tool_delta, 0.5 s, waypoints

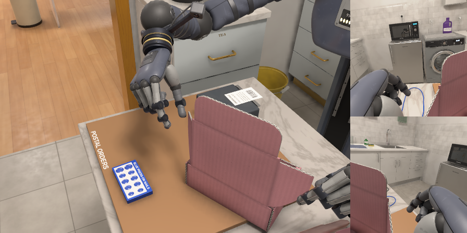R -10 401 495, 36 80 -48, -49 -27 -83, 27, tips 15 17 124, 15 77 125, 6 43 74, -10 40 66, -21 39 59. L 198 398 312, -55 80 25, 70 28 66, 27, tips 15 -17 124, 15 -76 126, 6 -43 74, -10 -40 66, -21 -39 60. Base. Camera 574, -1 63 78, 100 2 0

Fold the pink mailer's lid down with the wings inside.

R518501514507503489500t500500500i500500500m500500500r500500500l500500500 L513507510494503509500t500500500i500500500m500501500r500500500l501500499 B500500500
